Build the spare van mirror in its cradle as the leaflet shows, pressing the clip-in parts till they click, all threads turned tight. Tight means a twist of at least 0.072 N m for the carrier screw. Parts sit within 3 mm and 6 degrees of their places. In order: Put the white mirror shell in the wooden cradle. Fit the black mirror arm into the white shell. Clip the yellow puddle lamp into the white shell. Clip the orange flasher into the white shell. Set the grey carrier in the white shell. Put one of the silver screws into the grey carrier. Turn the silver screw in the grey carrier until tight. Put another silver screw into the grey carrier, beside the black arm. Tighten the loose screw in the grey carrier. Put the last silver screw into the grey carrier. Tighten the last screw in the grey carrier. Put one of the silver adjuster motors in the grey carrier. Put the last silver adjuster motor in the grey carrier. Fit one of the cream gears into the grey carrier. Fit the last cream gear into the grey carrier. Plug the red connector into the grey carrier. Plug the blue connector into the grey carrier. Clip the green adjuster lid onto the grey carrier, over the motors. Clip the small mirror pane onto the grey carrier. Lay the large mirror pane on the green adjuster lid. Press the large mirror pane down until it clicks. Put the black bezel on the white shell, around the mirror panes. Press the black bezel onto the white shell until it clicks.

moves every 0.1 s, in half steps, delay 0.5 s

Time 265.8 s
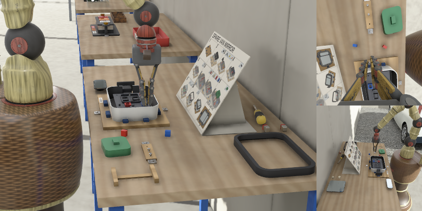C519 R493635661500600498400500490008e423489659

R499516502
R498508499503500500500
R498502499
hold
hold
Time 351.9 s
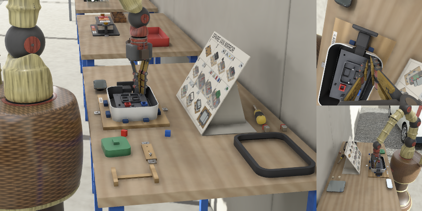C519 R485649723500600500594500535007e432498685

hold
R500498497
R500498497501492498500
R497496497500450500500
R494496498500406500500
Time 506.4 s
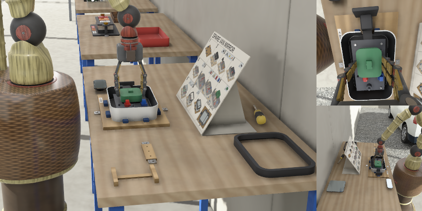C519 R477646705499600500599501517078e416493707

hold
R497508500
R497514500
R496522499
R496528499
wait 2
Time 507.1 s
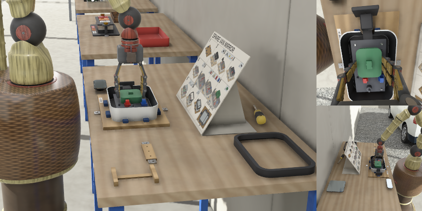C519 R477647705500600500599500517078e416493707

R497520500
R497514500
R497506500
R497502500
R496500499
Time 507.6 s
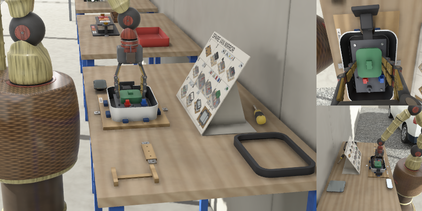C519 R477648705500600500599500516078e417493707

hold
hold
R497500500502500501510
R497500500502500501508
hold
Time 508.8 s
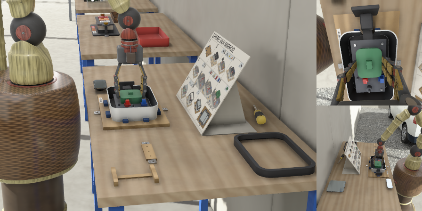C519 R477648705500600500599500517085e417493707

R495440503
R488424514499500502486
R475424539
R460444565500500500500
R447478586
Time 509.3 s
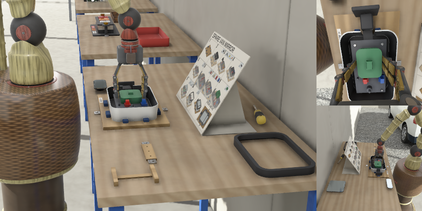C519 R477646705500600501599500516086e414492707

R443504594502502501500
R442520595
R443522594
R440522594
R439520593503502500500
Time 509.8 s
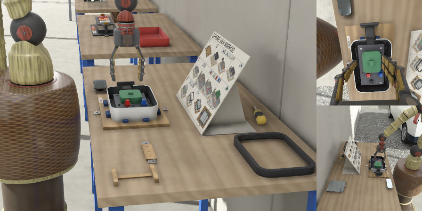C519 R470631717501600499599500516085e397487709

R440520594
R440522594
R443522591503502503500
R448522585
R460526565
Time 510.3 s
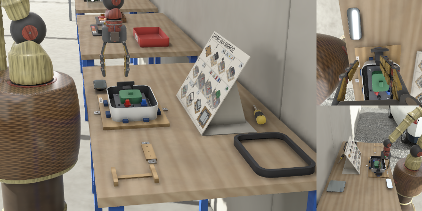C519 R457636738500600499599500516072e395487713

R471530543
R483530520
R492524509
R497516500
R498510499
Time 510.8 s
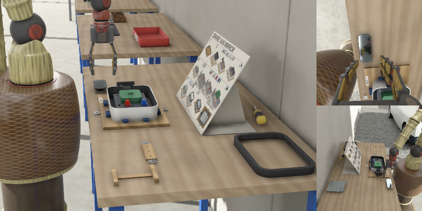C519 R443643763501600498599500514072e398489721

hold
hold
hold
hold
R500498497
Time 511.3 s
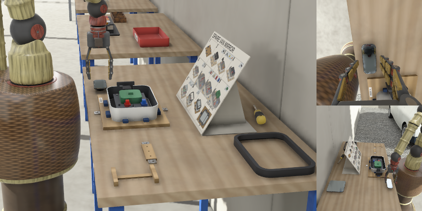C519 R441648766500600499599500514072e401491726

R501498496
R502498494
hold
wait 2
R498508496
R498518496501498498500
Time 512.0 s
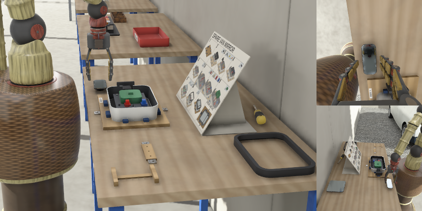C519 R441649766500600500599500514072e401492726

R500524497
R501522498501496498500
R501514496
hold
R498496496
R497496497502500501471
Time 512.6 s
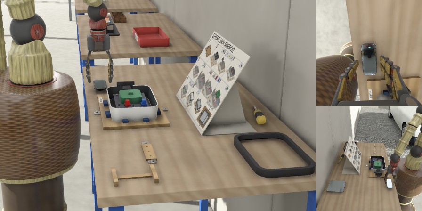C519 R441653766500600500599500515072e403493728

hold
hold
hold
R500496497
hold
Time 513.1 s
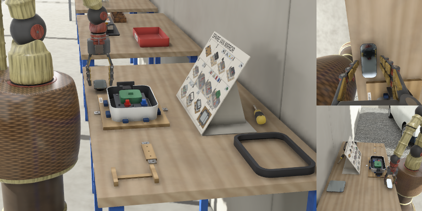C519 R441654765500600500599500516072e405494729

hold
hold
hold
hold
hold
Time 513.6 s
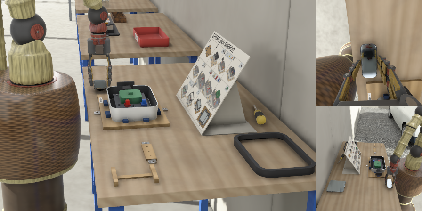C519 R441654765500600501599500516053e405494729

hold
R500484497
R500468497
R502440494500498500500
R505422485500494500500
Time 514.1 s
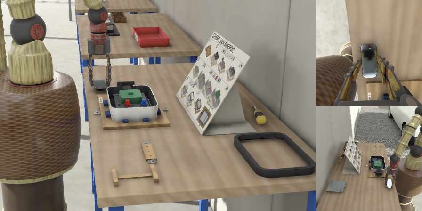C519 R441654765500600500599500516053e405494729

R518422460500480500500
R529438430497466500500
R540458408497456500500
R545476399497450500500
R547488396497448500500
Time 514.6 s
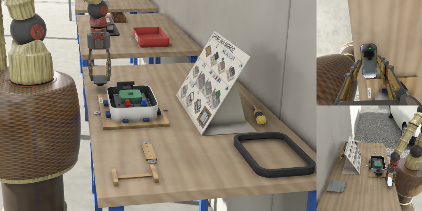C519 R442642764500600501598499519053e398490721

R547492393496446499500
R546494392497446497500
R546494392497446497500
R546496392498446499500
R546496392497446500500
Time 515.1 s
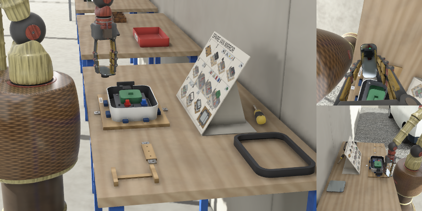C519 R451635743499600501585500553053e391486711

R547498393496446499500
R547496393496446499500
R547496393497446497500
R544496393497446497500
R543498395497448500500
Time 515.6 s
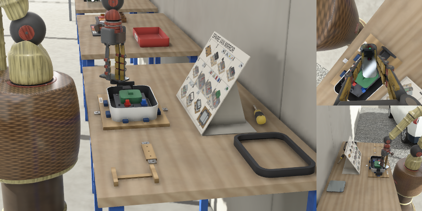C519 R464634714499600502547499588053e394486709

R541498400497450500500
R536500418497458500500
R527506438497470497500
R513512464497482497500
R504518483498490499500
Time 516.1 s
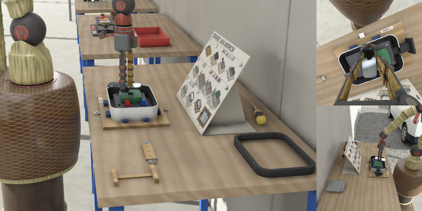C519 R474633690500600501507499600053e405488704

R500514494
R498510499
hold
hold
hold
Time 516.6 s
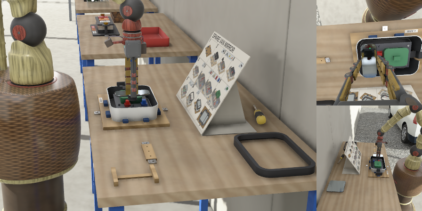C519 R481636676500600501483499599053e413490698

hold
hold
R497498503
R496498505
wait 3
R497496500
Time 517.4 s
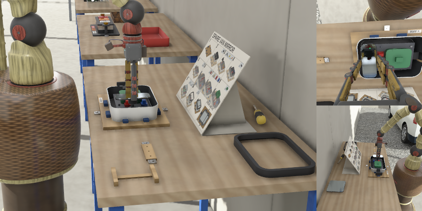C519 R481638676500600500483500599053e414491698

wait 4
R497502500
R497508500
R497512500498500499500
R497510500
R496508502
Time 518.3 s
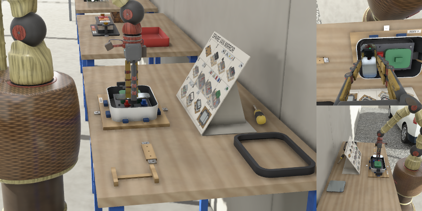C519 R480638677500600500483500599053e414491698

R497504500
R497500500
hold
hold
R497508500
